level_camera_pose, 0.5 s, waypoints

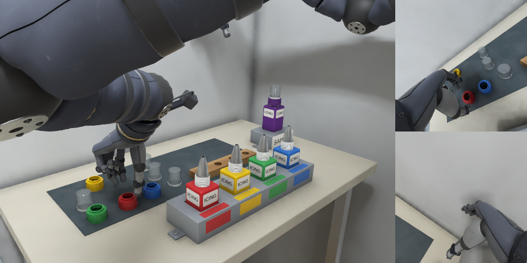R 34 60 957, 0 100 0, -70 0 72, 96, tips 15 -12 123, 21 106 124, 4 106 125, -13 107 122, -28 104 102. L -135 322 590, 0 100 0, 70 0 -71, 48, tips 15 -15 125, 24 -78 125, 6 -78 126, -10 -40 66, -22 -39 59. Camera 374, 0 34 94, 100 0 0
R509515489500600500430500572096t500500500i500500500m500500500r500500500l500500500 L466581397500600500570500429048t500500500i500500500m500500500r500500500l500500500

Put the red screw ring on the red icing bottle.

L466582397500600500570500429048
